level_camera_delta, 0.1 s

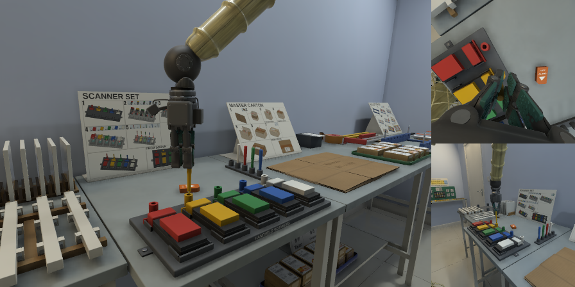R -78 162 616, 0 100 0, 14 0 99, 11. Base. Camera 297, 0 19 98, 100 -2 0

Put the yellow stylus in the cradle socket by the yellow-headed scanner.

R500506500501499501489 B500500500
